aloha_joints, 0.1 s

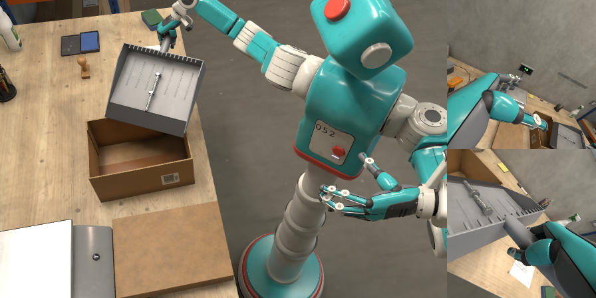R joints -52 40 105 72 69 -86 -25, -24 -545 1168, 6 10 -99, 63 -78 -4, 5, tips 12 22 83, 17 50 86, 3 25 70, -5 20 58, -13 24 60. L joints 87 33 -19 87 102 -79 76, 333 66 1509, -27 -95 -16, -96 27 4, 63, tips 10 8 81, 14 -69 82, 3 -70 83, -8 -70 80, -19 -69 68. Torso joints 576. Camera 649 78 1958, -48 -30 -82, -55 83 1
[1.511, 0.575, -0.334, 1.520, 1.774, -1.376, 1.318, 1.00, 0.010, 0.008, 0.081, 0.014, -0.069, 0.082, 0.003, -0.070, 0.083, -0.008, -0.070, 0.080, -0.019, -0.069, 0.068, -0.900, 0.699, 1.834, 1.252, 1.199, -1.502, -0.433, 0.08, 0.012, 0.022, 0.083, 0.017, 0.050, 0.086, 0.003, 0.025, 0.070, -0.005, 0.020, 0.058, -0.013, 0.024, 0.060, 0.576]

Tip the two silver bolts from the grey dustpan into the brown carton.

[1.511, 0.574, -0.335, 1.522, 1.773, -1.375, 1.320, 1.00, 0.010, 0.008, 0.081, 0.014, -0.069, 0.082, 0.003, -0.070, 0.083, -0.008, -0.070, 0.080, -0.019, -0.069, 0.068, -0.894, 0.731, 1.845, 1.424, 1.082, -1.594, -0.299, 0.00, 0.009, 0.031, 0.080, 0.016, 0.043, 0.084, 0.003, 0.022, 0.068, -0.004, 0.019, 0.050, -0.012, 0.024, 0.060, 0.577]
